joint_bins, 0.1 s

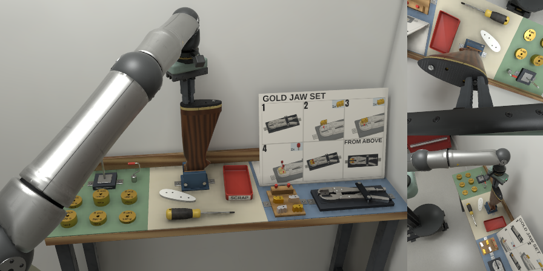R joints 46 58 47 46 -39 87 -39, 636 -340 310, 0 0 -100, -42 91 0, 8. Torso joints 575. Camera -435 -286 821, 86 -8 -51, -10 -100 -1

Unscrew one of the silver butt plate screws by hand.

132 131 139 129 119 129 87 0 129
